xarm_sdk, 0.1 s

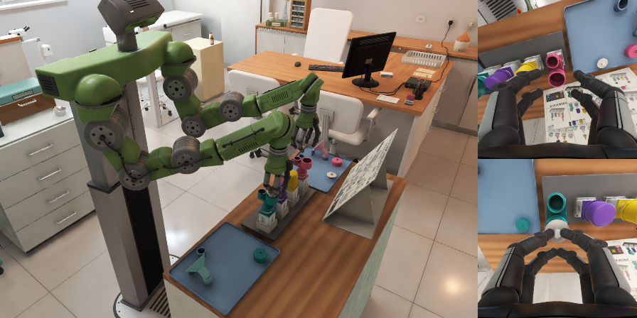R 539 57 208, 2 0 -100, 19 98 0, 7, tips 18 -11 147, 18 12 147, -18 5 146, -18 -7 146. L 555 335 243, 0 0 -100, 43 90 0, 49, tips 18 33 146, 18 -32 146, -18 -32 146, -18 32 146. Base. Camera 828 -850 952, -36 76 -55, 90 43 -1
right.set_servo_cartesian([539.2, 57.5, 208.0, 180.0, 1.0, 169.1])
right.set_gripper_position(47)
right.move_thumb(18.3, -11.0, 146.6)
right.move_index(18.4, 12.0, 146.7)
right.move_middle(-18.4, 5.2, 146.0)
right.move_ring(-18.4, -7.3, 145.8)
left.set_servo_cartesian([554.8, 335.0, 242.9, -179.9, 0.2, 154.3])
left.set_gripper_position(330)
left.move_thumb(18.2, 32.5, 146.4)
left.move_index(18.4, -32.5, 146.4)
left.move_middle(-18.4, -32.3, 146.1)
left.move_ring(-18.4, 32.0, 146.4)
base.move(0.0, 0.0, 0.0)

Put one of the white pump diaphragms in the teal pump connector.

right.set_servo_cartesian([539.4, 56.9, 200.7, 180.2, 0.9, 169.2])
right.set_gripper_position(0)
right.move_thumb(18.3, -6.0, 144.4)
right.move_index(18.4, 4.0, 143.6)
right.move_middle(-18.4, -0.2, 143.6)
right.move_ring(-18.4, -2.5, 143.4)
left.set_servo_cartesian([555.2, 335.2, 242.7, -179.9, 0.2, 154.3])
left.set_gripper_position(329)
left.move_thumb(18.2, 32.4, 146.4)
left.move_index(18.4, -32.6, 146.5)
left.move_middle(-18.4, -32.1, 146.1)
left.move_ring(-18.4, 31.8, 146.4)
